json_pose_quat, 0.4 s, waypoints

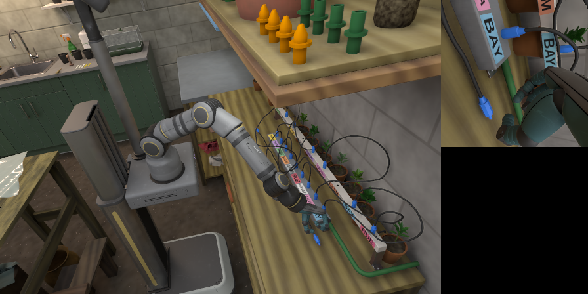R 533 -392 44, 1 -53 -85, 100 2 0, 10, tips 14 23 91, 14 56 92, 6 36 62. Base. Camera 238 -866 814, 5 80 -60, 98 -16 -13
{"arm": {"position": [0.533, -0.392, 0.044], "rotation": [0.196, 0.674, 0.686, -0.191], "gripper": 0.010, "thumb": [0.014, 0.023, 0.091], "index": [0.014, 0.056, 0.092], "middle": [0.006, 0.036, 0.062]}, "base": [0.000, 0.000, 0.000]}

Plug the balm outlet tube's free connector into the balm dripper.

{"arm": {"position": [0.534, -0.393, 0.002], "rotation": [0.196, 0.682, 0.676, -0.199], "gripper": 0.011, "thumb": [0.014, 0.023, 0.090], "middle": [0.006, 0.036, 0.061]}}
